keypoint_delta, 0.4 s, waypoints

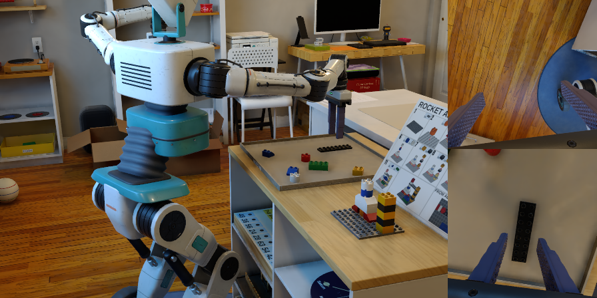R 396 570 1866, 0 100 0, -27 0 96, 50. L -281 402 2291, 0 100 0, 67 0 -74, 128. Base. Camera 640, -1 32 95, 100 3 0

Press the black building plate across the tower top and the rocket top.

R499552500 B500500500
